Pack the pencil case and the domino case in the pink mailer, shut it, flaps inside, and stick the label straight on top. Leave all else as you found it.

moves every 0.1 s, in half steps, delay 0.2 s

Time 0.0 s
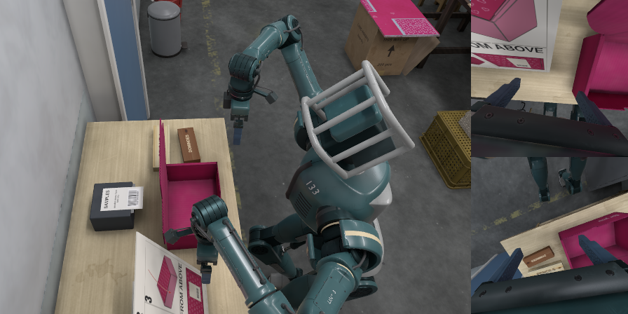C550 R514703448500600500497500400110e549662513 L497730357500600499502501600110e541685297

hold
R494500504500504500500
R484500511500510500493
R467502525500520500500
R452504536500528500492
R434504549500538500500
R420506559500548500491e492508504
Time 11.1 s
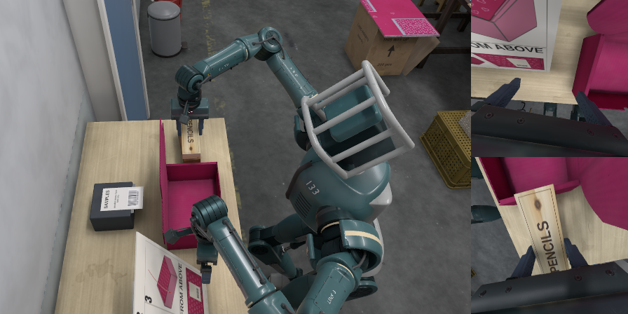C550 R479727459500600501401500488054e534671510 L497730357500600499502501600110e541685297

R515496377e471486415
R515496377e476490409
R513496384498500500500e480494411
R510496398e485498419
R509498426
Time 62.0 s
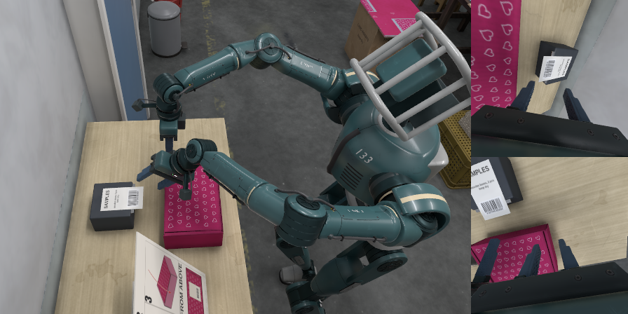C550 R464718440495600498491502600036e530659482 L454720405435575507424435491057e543665350

R476492575
R487492583
R494492568
R496494546
R498498522
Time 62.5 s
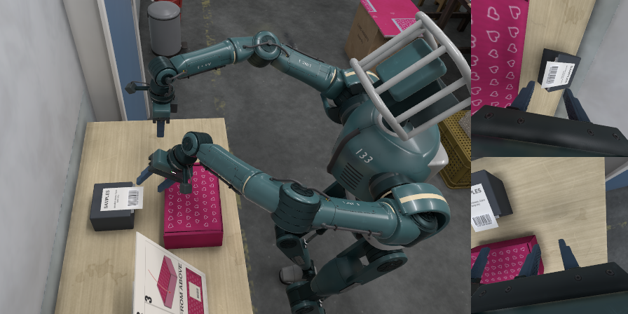C550 R457715455491600500488499599036e530660488 L454723405439579494422438491057e541666357

R499500506
hold
hold
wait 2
L488512500
L476526498
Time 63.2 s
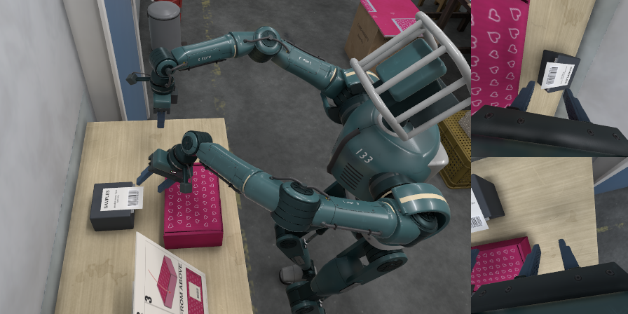C550 R457714462490600500488499599036e531660492 L454723405439579493422438491057e541666358

L468538496
L466538496
L470534497
L474530497
L478526498
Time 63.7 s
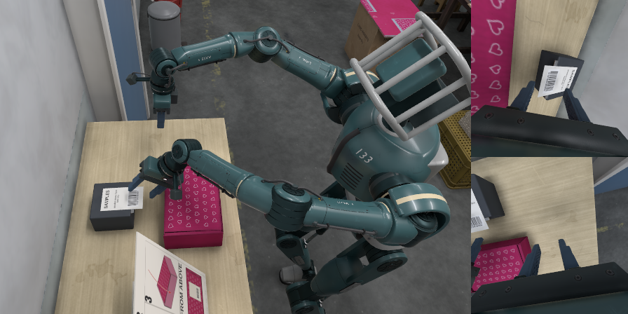C550 R457714461490600500488499599036e531660492 L447730404439579493422439491057e539672362

L482522499
L490508500
L496492501500500500460
L500484500500500500460
L502484498500500500460
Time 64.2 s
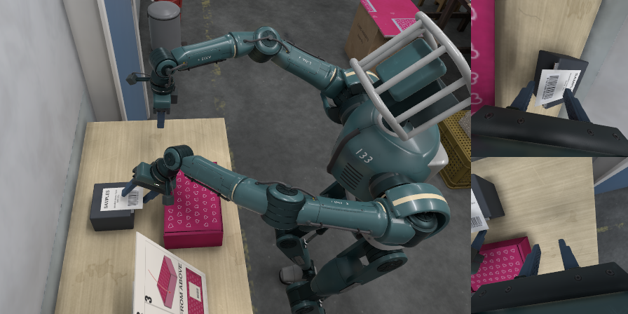C550 R457714461490600500488499599036e531660492 L442735404439579493422439491057e538679366

L502486498500500500460
L498486498500498502462
hold
L496500497500500500500
hold
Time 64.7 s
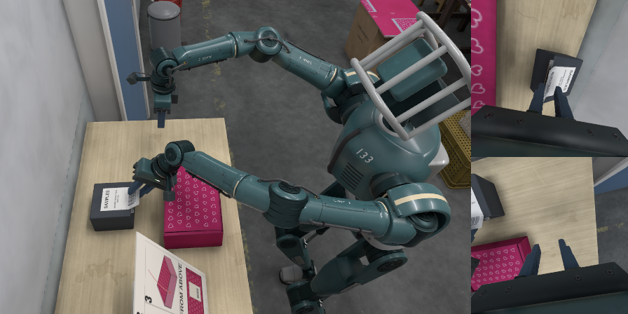C550 R457714462490600500488499599036e531660492 L443731404439579493422438491015e538677366

hold
hold
L496488501
L494474501
L490462500
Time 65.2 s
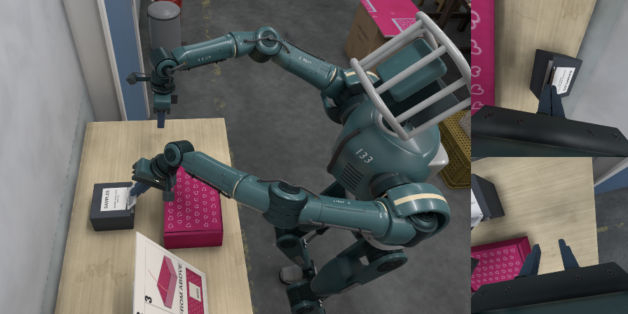C550 R457714462490600500488499599036e531660492 L443731403439579493422439491000e538677366

L488460500
L490454500
L492448501
L500440500500500502500
L510436500499500504500
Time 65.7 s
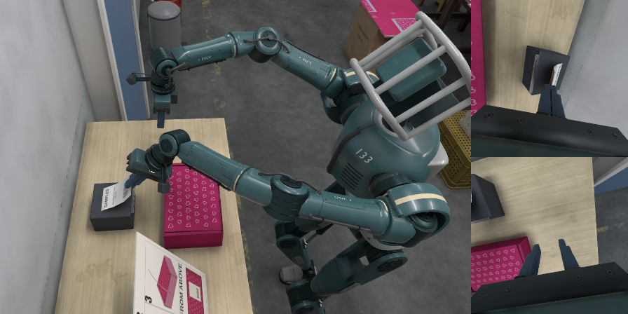C550 R457714461490600500488499599036e531660492 L440720403439579493422438491000e538674369

L530450501498500510500
L550474505498500514500
L560488505499500516500
L570492506499500518500e530442448
L586498507498502520500e534438455
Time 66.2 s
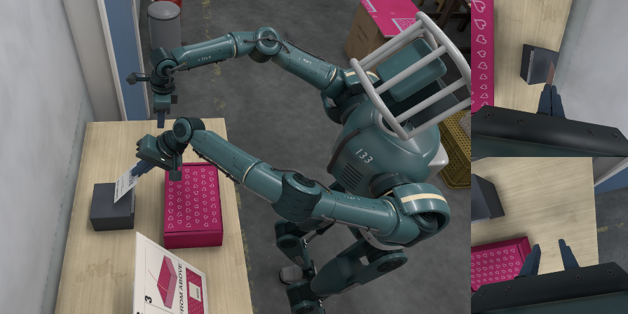C550 R457714461490600500488499599036e531660492 L448708404432573492427432492000e541663362

R503500496 L600504510498502522500e535444464
R511498484 L606514509498500524500e529458475
R522500469 L604524508496500522500
R533500453500502500500 L596528507496500520500
R541502440498504498500 L580528506497500518500
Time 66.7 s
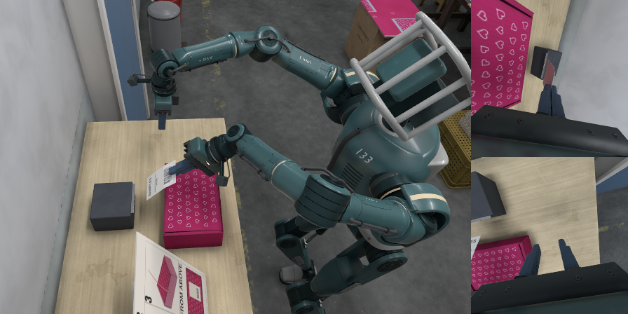C550 R458714459490600500488499599036e531660492 L473709407418557492443418494000e550649351

R544502435 L558522504498500512500
R539502442 L536514504499500506500
R528500456500502500500
R519500473 L504502501
L500500500500498500500
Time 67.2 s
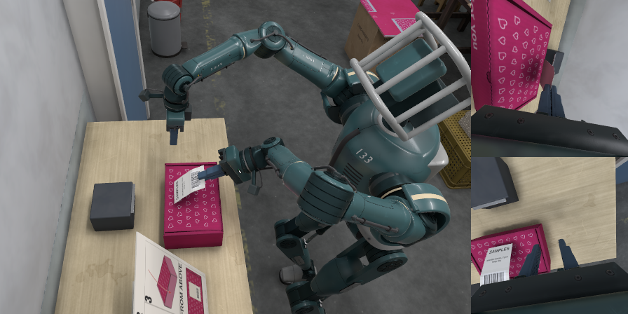C550 R469714444491600500489499599036e533655491 L489714408412547492453412495000e551647351

hold
R500500500
hold
L498504500
L494514499
R499502496 L492524501
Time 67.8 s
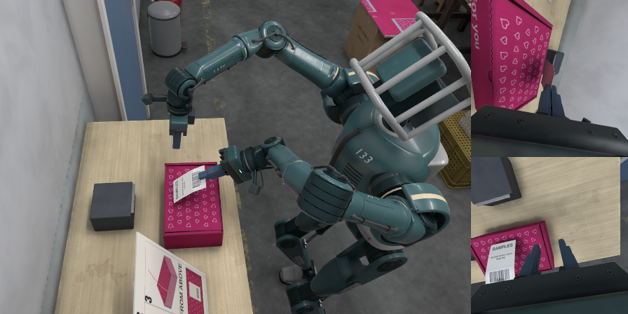C550 R470714442491600500490499600036e533654490 L489714408412547491454412495000e551647352

R499506482 L496528501
R500510464 L502530500e492510511
R500514441498500498500e490508452 L506532499
R499518425e489514435 L510530500
R497522414 L512530500
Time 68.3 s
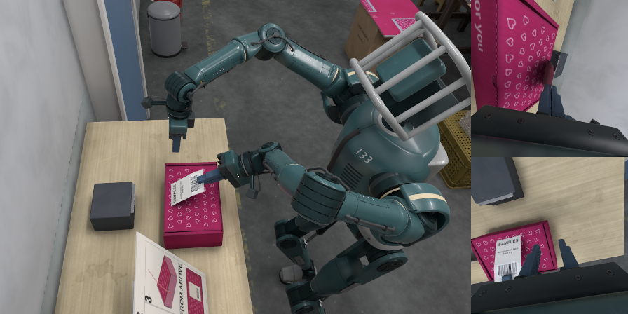C550 R470715438491600500490499600036e532655486 L488720408412547491453412495000e549650353

R497524412 L512528500
R498526420 L510528500
R500530433 L510528500
R500534453 L510526502
R501538470 L508520501
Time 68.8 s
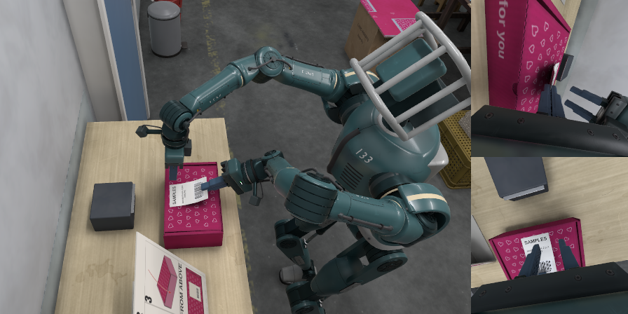C550 R470721416492600499490500600036e530662467 L491728408412547491454412495000e546654355

R501542482
R500542486
R500536490
R499526492
hold
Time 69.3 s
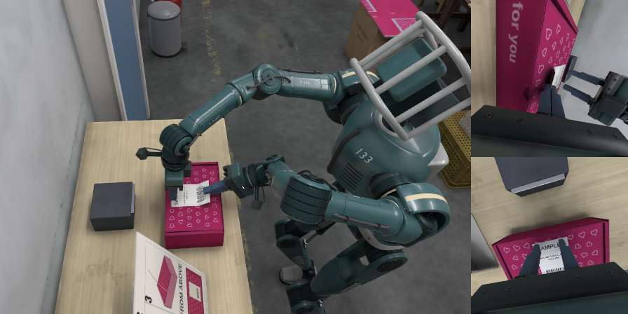C550 R470732408492600499490500600036e529669459 L493732409412546491454411495000e544657357

R500506498
R500504500498500500500 L500502500500500498500
hold
hold
hold
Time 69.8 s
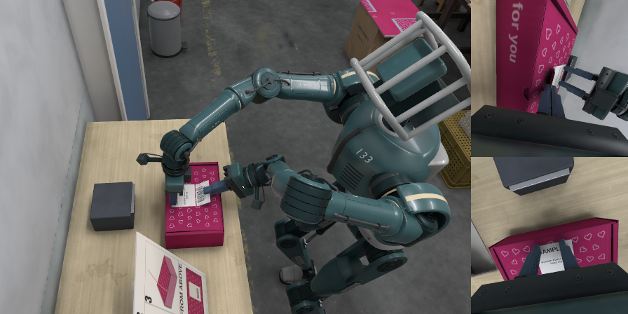C550 R470735407492600499490500600036e529671458 L493732409412546491454411496000e544657357

R500506500
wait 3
R500508500
hold
hold
L500498500500500500510
L500496500500500500513
L500492500
L504496501500500498508
L504494501
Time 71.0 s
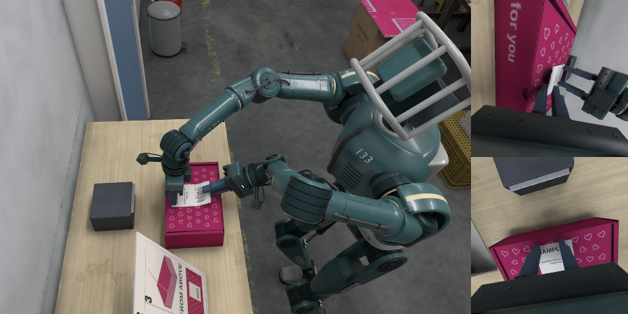C550 R470735407492600499490501600036e529671459 L492731409412546491454411496013e545657357

R500506500 L508496501
L514494500
R500508500 L522490500
L531490499
L533492500502502498500
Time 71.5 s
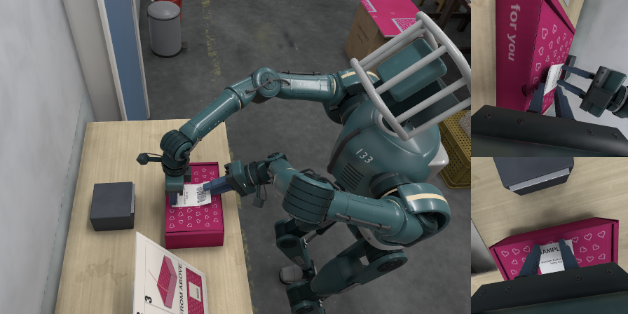C550 R470735407492600499490501600036e529671459 L494730409412547491453412496021e545655356

L528498503508508491500
L522506504513516486500e512490457
L521512506520522479500
L523514506525526472500
L527514507528530468500
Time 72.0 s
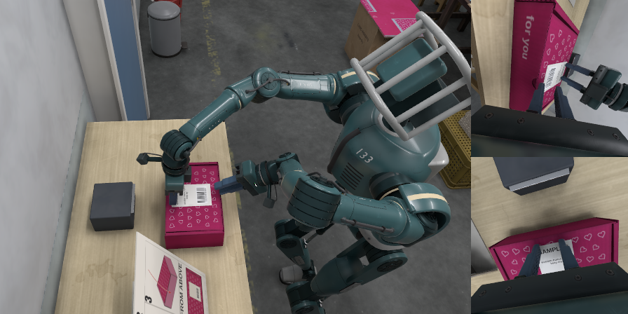C550 R470735407492600499490501600036e529671459 L502729409415552499448415494021e547653351

L529514509530532469500
L525518509527530472500e529516428
L521522506520524477500e519520451
L511536504512512488500e500540467
L500552500505504495500e483566479
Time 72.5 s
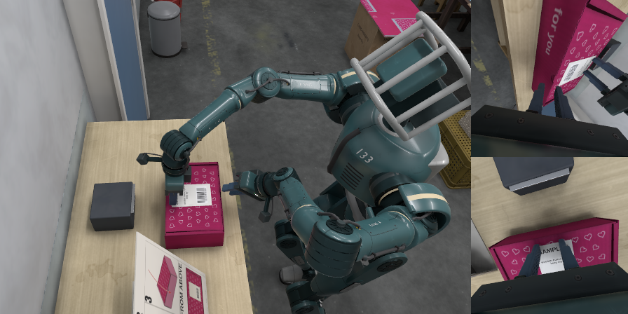C550 R470735407492600499490500600036e529671459 L510733411435568535426434492021e554656329

L488544498e484558487
L480524498e491530496
Le498504502
L494504499
hold
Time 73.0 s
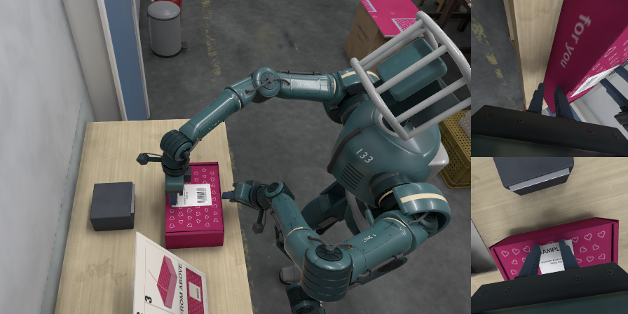C550 R470734407491600499490501600036e529670459 L509742412442570542421439493020e552668324

hold
R502508498
R512508500
R522508502
R532510502
R536510502
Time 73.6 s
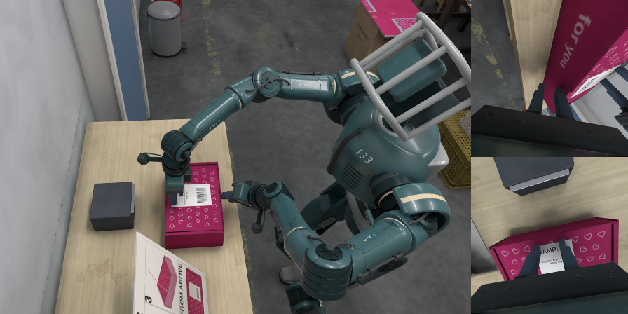C550 R471734407491600499490500600036e529670459 L509743412442570542421439493020e552668324

R536510502
R536508502
R536510502
R536510502
R538512503
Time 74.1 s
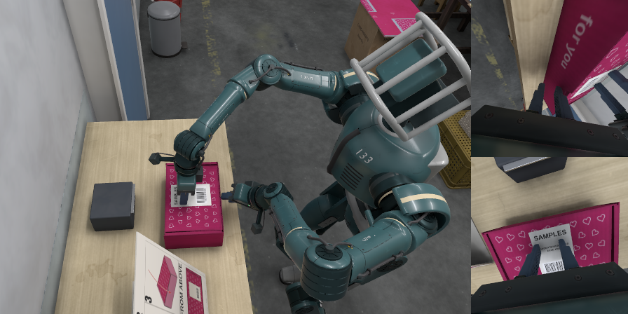C550 R478735407491600499490501599036e529664466 L509743412442570542421439493020e552668324

R538512505
R538512503
R538510503
R538512503
R538512505
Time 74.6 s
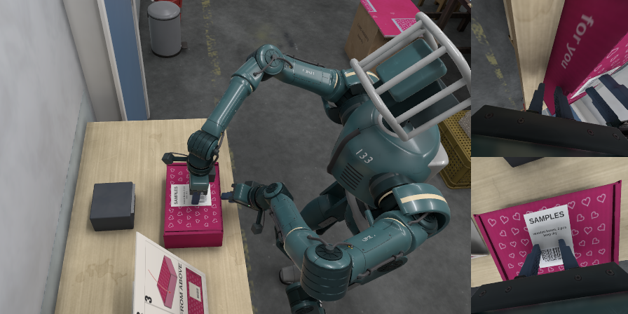C550 R486735408490600498490501599036e531660470 L509743411442570542421439493020e552668324

R538512505501502496500
R532512504
R522512502
hold
hold
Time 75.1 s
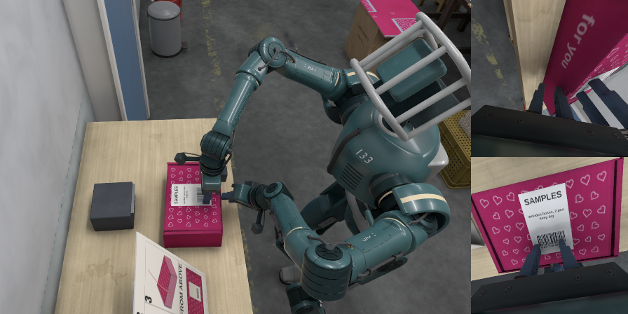C550 R494735409490600499490500600036e532656473 L509743411442570542421439493020e552668324

hold
R508494501 L502488502
R505474505500500498507 L508474499500500500506
R495446519 L516458489
R488430534498500498514 L521450473500500502515
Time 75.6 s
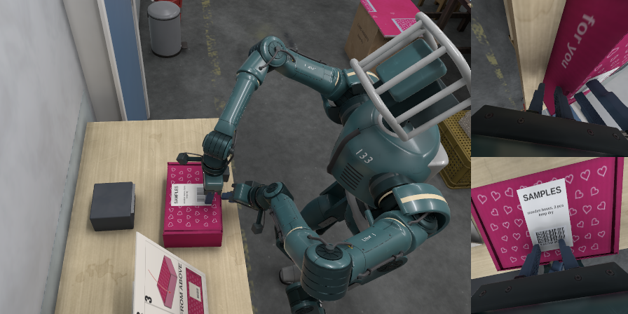C550 R496735409491600499490500600036e532656473 L509742412442570542421439493021e553667324

R482426554 L520446455e554454459
R478426565500500498514 L518448442500500500513
R478428567 L517446438e576474440
R479436561500500500506 L517446438500500500511e579500435
R484452546 L514450442e574516436
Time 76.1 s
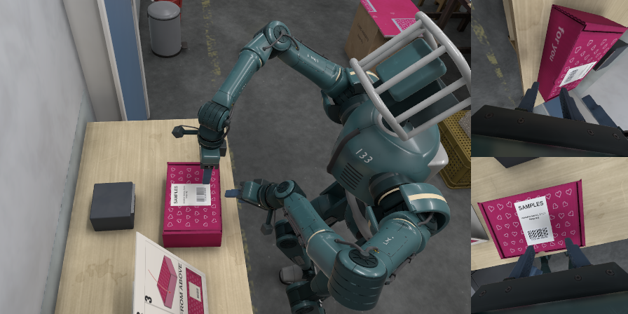C550 R492718420493600499490501600064e535649483 L514729403441569542422438493046e565657315

R488470530 L513454448500500500504e568516449
R493486515 L509466459e553508467
L507480475
R500500500 L502490488
hold
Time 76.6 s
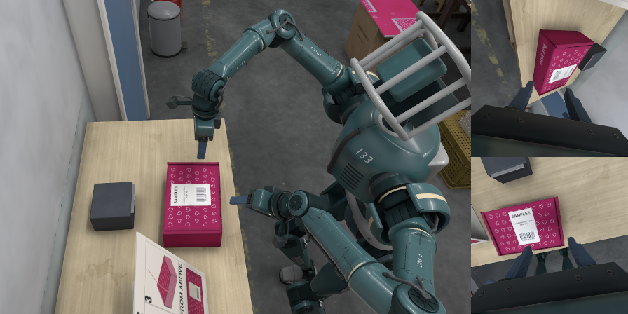C550 R488706431493600498490501600070e538646491 L518716388441569542422438492061e584659301

hold
hold
hold
hold
hold
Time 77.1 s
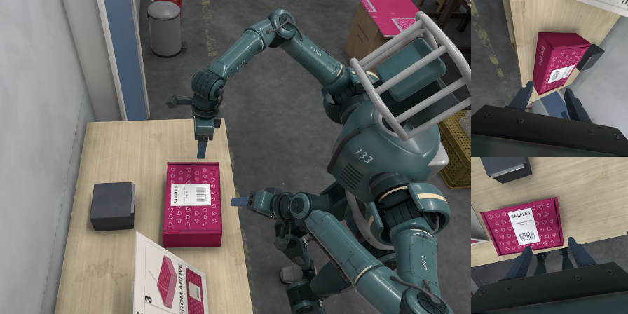C550 R488706431493600499490501600070e538646491 L518715387441569542422438492061e586659300

hold
hold
hold
hold
hold
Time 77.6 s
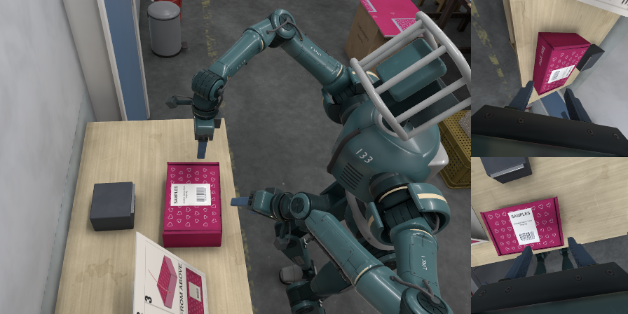C550 R488706431493600499490501600070e538646491 L518715387441569542422438492061e586659300

done
